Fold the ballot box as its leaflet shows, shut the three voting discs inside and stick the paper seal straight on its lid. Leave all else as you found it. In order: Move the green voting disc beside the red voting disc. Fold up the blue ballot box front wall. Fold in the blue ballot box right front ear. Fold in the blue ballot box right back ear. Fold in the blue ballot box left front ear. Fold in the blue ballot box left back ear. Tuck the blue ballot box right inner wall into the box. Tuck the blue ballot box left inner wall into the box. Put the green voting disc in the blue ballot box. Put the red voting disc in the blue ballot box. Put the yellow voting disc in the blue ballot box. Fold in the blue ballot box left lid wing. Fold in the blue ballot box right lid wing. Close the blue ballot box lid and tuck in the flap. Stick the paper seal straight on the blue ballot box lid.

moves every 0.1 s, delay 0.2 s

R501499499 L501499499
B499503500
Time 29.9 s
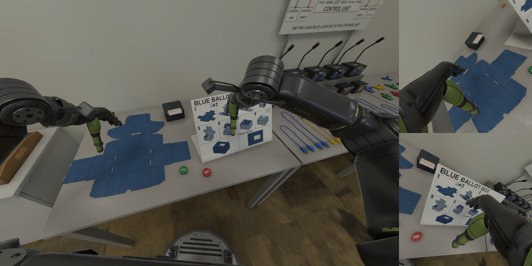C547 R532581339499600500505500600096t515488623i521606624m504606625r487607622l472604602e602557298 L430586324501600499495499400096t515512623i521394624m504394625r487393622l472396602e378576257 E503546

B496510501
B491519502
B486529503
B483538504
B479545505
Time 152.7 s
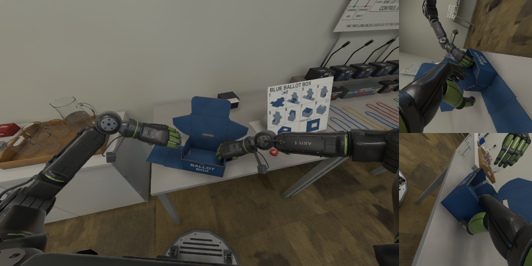C547 R534640335493597522400492504003t516541622i521559625m505558625r488556621l473559608e615557288 L473609333529586541405520526056t515489624i521418625m504418625r488417622l472415610e394598270 E503546

R511500500499498500500t501532482 L463501507491503486500
R509500500 L462504510491504486500
R504499500500499500500 L462504510491504487500
L461505509491504487500
L464505508492504488500
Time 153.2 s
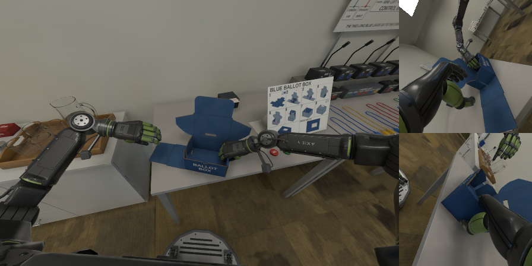C547 R537640335491598520400491502003t516540622i521559625m505557625r488556621l473559608e618560286 L452608335555580525417551522056t515489624i521418625m504418625r488417622l472415610e390598262 E503546

L478503505495503492500
hold
hold
Rt500533481r500498500
hold
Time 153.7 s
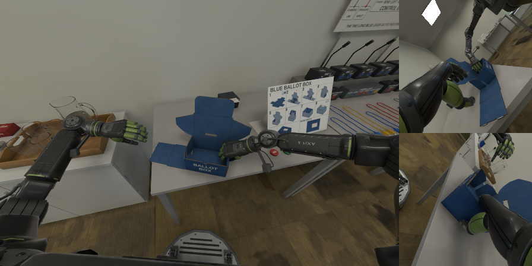C547 R538640335491598520400491502003t516540622i521559625m505557625r488556621l473559608e618560286 L443609337566574517425562521056t515489624i521418625m504418625r488417622l472415610e392599265 E503546

hold
Rr501497499
R501499498
hold
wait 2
L506501500497493501500t500494500i500505500m500505500r500505500l500504500
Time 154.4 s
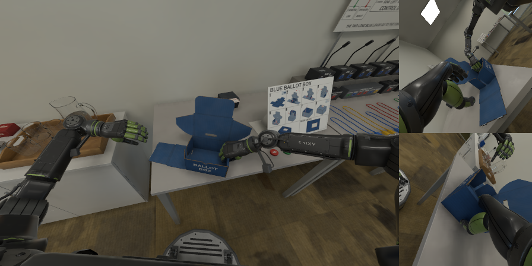C547 R538640335492598520400491502003t515540622i521559625m505557625r488556621l473559608e618560285 L443609337565574516424562521056t515489624i521418625m504418625r488417622l472415610e392599265 E503546

L511503501494486503500
L513504501494483503500t500494500i500505500m500505500r500505500
L512503502494482503500t500496500i500505500m500505500r500505500l500503500
L513503502494483503500t500497500i500505500m500505500r500505500l500503500
L513504502494483503500t500497500i500505500m500505500r500506500l500503500
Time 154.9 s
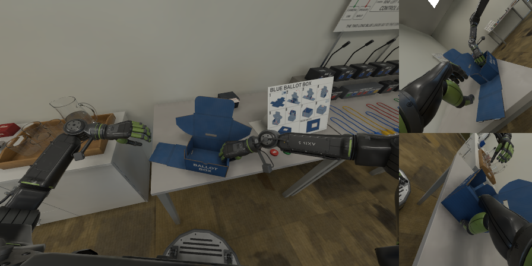C547 R538640335492598520400491502003t515540622i521559625m505557625r488556621l473559608e618560286 L447611339557579523420559497043t515482624i521424625m504424625r488423622l472420610e389599258 E503546

L513504502494483503500t500497500i500505500m500505500r500506500l500504500
L513503503494483503500t500497500i500504500m500505500r500506500
L513503503494483503500t500497500i500504500m500505500r500506500l500504500
Rt499533481i499474487 L513504502494482503500t500497500i500504500m500505500r500506500l500504500e490484497
L514504502495482503500t500496500i500504500m500505500r500506500l500504500
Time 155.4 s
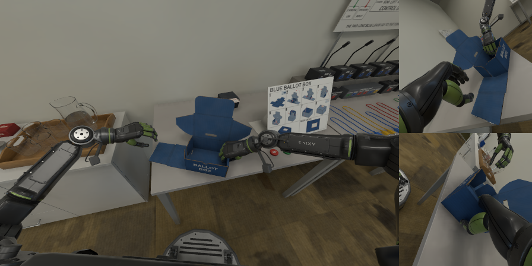C547 R538640335492598520400491502003t515540622i521559625m505557625r488556621l473559608e618560286 L454614341544585529422552464031t515478624i521432625m504432625r488433622l472426610e385596252 E503546

L514503502495483503500i500505500m500505500r500506500l500504500
L514503502494484503500t499502500i500505500m500505500r500506500l500505500
L514502502494483503500i500505500m500505500r500506500l500505500
L514503503494483503500i500505500m500505500r500506500l500506500
L513503504494482503500t500501500i500505500m500505500r500506499l500506500
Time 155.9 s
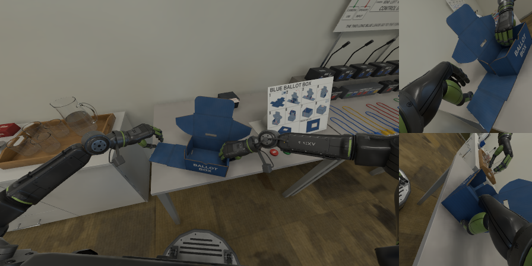C547 R538640335492598520400491502003t514540622i519559625m505557625r488556621l473559608e618560286 L461617343529591530435542436023t515477624i521439625m504440625r488442622l472433610e384592255 E503546

L513503504494482503500i500505500m500505500r500505499l500506500
L513504504494482503500i500505500m500505500l501506500
L513504504494482503500i500505500m500505500l501506500
L513504503494483503500t500497500i500502500m500501500l500507500
L513503503494483504500t501485497i500506497m500503498
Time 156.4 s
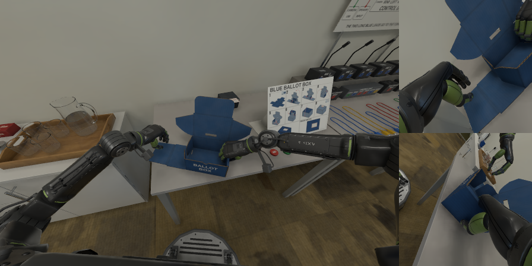C547 R538640335491598520400491502003t514540622i519559625m505557625r488556621l473559608e618560286 L467620345514595526458530414016t515478624i521446626m504448626r488449621l473442610e396606263 E503546

L514505503494484504500t500493500i500503500m500501500
L513513501496489502500t500494500
L512522498498495501500t500498502
L514523496t500496501
L517519495t500495501
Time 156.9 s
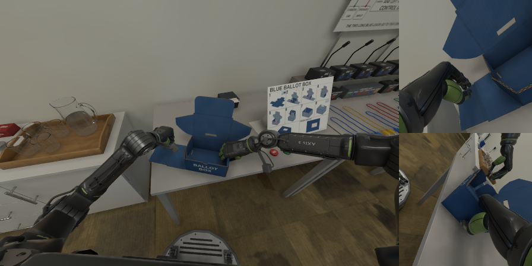C547 R537640335491598520400491502003t514540622i519559625m505557625r488556621l473559608e618560285 L472625346505598520478521405004t515469624i521450626m504449625r488449621l472447610e408613270 E503546

L522511494t500493500
L525503493t500501500i500492500m500491500r500491500l500492500e518507507
L527499493t500512500i500481500m500484500r500482501l500481500e519506509
Rt499532482i500474487r500498499 L526499493m500486500r500484500l500483500
L524499493m500489500r500490500
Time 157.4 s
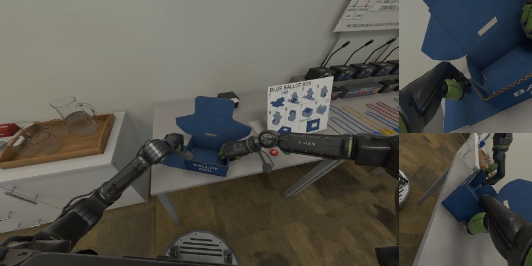C547 R537640335491598520400491502003t514540622i519559625m505557625r488556621l473559608e618560286 L485632343505598520478520405009t515466625i521443626m504442625r487441621l472439610e418619271 E503546

L522499493i500495500r500496500
L522499494t500502499i500497500
L522499494
L523500494
L521499494i501499500
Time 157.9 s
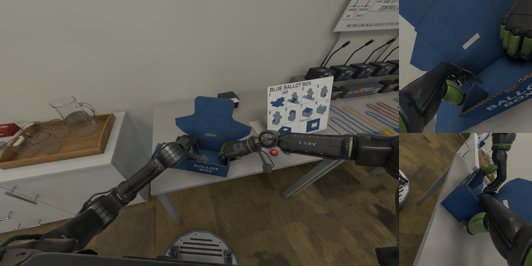C547 R538640335491598520400491502003t514540623i521559625m505557625r488556622l473559608e618560285 L497631341505598520478520405030t514476624i521430625m504431625r487430622l472429610e429622273 E503546

L513499496i501500500
Li500501500
Lt501501500
L499500499
Lt501508501i500494500m500493500r500493500l501493499
Lt501522500i500482500m500478499r500483500l500482499
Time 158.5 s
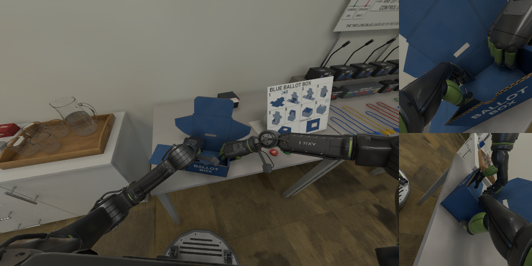C547 R537640335491598520400490502003t514540623i521559625m505557625r488556622l473559608e618560285 L503631339505598520478520405030t515476624i521430625m504431625r487430622l472429610e434623275 E503546

Lt501534498i500474500m500467498r500474500l499478498
L499499499500500500500t501532496m500470497l501484497
Lt500523495m500477496
Lt501514496m500484497l501496498
Lt501510497
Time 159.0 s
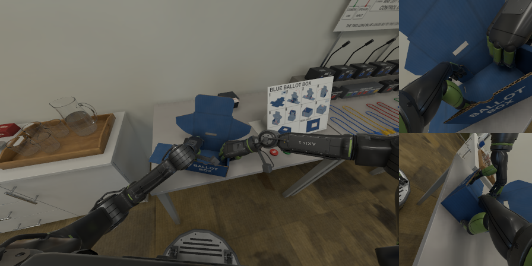C547 R537639335491598520400491502003t514540623i521559625m505557625r488556621l473559608e618560285 L503632339505598519478520404085t517505624i521406626m504405624r487406622l472407608e434623274 E503546

Lt500507498m499488498
L500494499t499488501i500510500m499509501r500510500l500514503
L500485500t499484502i500511500m500513502r500511500
L499477499501500500500t499484501i500511499m500514501r500511500l500517502
L498474497t500487500i500511499m500512500r500512500l500507501
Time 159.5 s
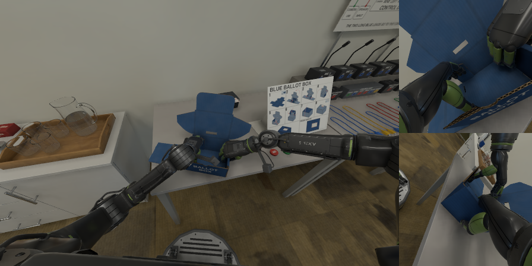C547 R537639335491598520400490502003t514540623i521559625m505557624r488556621l473559608e618560285 L503631339505598520478520404091t516508623i521406626m504400624r487405622l473406607e434623275 E503546

L497471494t500490500i500511500m500512500r500511500l500505500e503492513
L495469490t500489500i500505500m500511500r500505500e503491514
L491471490500502500500t500497500i500504500m500505500r500504500
L486477494500506500500t500497500i500502500m500502500
Rm500491496r500498500 L479485499500511500500t500497500m500501500
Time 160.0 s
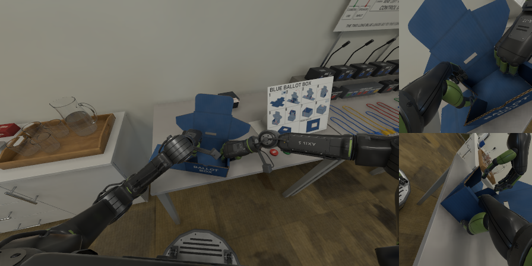C547 R537640335491598520400491502003t514540623i521559625m505557625r488556621l473559608e618560285 L502616336505598521478521405045t515484624i521424625m504424625r487423622l473423609e436618282 E503546

L474491503500515499500t501481497i500509499m500506499
L470494506501518499500t500495500i500502500m500502500
Rr500496499 L469495506501519499500t500502500i500498500m500499500
L470495506501519499500
L471495506501518499500
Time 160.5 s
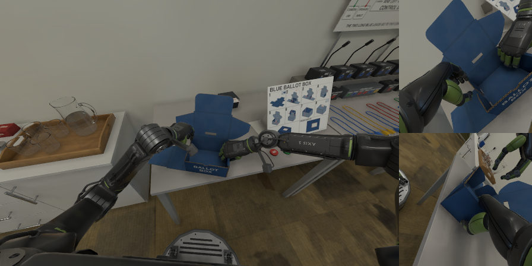C547 R537640335491598520400491502003t514540623i521559625m504558625r488556622l473559608e618560285 L490610337510597520455522414030t515474624i521429625m504428625r487425622l473423609e418614278 E503546

L470495506501518499500
L470495506500519499500
L471495506501519499500
L471494507501519499500
L476495505501515499500
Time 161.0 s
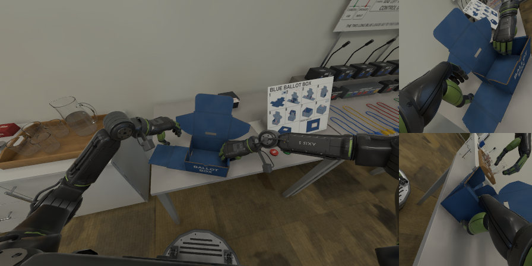C547 R538640335491598520400491502003t514540623i521559625m504558625r487556622l473559608e618560285 L474607341518597516428524435040t515480624i521425625m504426625r487425622l473423609e401605272 E503546

L488497502
L498499499500502500500
hold
hold
hold
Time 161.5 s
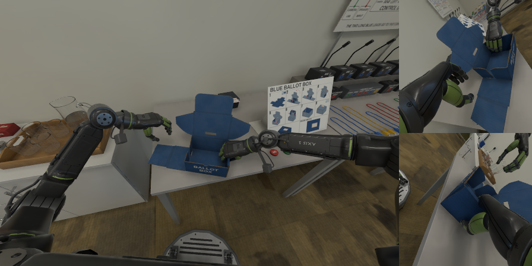C547 R538640335491598520400491502003t514540623i521559625m504558625r487556622l473559608e618560285 L467606343522597514418526449040t515480624i521425625m504426625r487425622l473423609e398602272 E503546

L490503501502506496500t500506500i500495500m500495500r500495500l500495500
Rt498529484i498476488m500492496 L480505503505512492500t500508500i500492500m500492500r500492500l500492500
Rt497526487i498477489m500493497 L475507504507515491500
R500499499501500500500t497524488i498478490 L476506504507515491500
R502500499501500505500t496523489i498479491m501494498 L476507504507514491500
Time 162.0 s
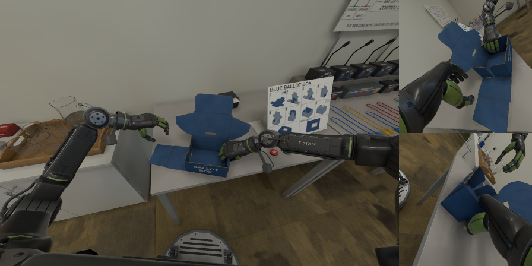C547 R537640335491598520400491502003t514540623i522559625m504558625r487556622l473559608e618560285 L462608344531594516415534460052t515486624i521419625m504420625r487419622l473417609e396602269 E503546

R504500498502500510500t496523489i497481491 L476506504507514491500
R507500498503500513500t496523489i494484492 L477506504507515491500
R507499499503499514500i493486494m500496498 L478506504507515492500
R506500500503499514500t498523490i497485493l501499500 L478507505507515492500
R505501499503500514500t500523490i499484493 L477507505507515491500
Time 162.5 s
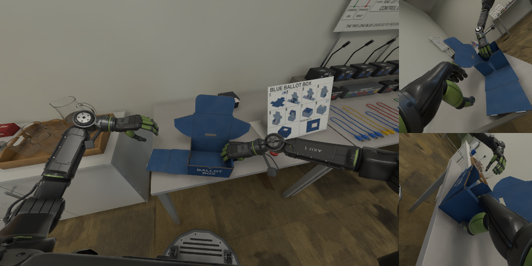C547 R539639334477595522403476502004t512538623i522556624m504557625r487557623l472560609e622567279 L449611346551584517416553489056t515488624i521418625m504418625r487417622l473415609e398605268 E503546

R505501499503500513500 L477506505507515491500
R505501499503500512500 L477507505507514492500
R503501500502500508500 L478509505507514493500
Rt501522491 L481514503506512494500
L491525501503507496500
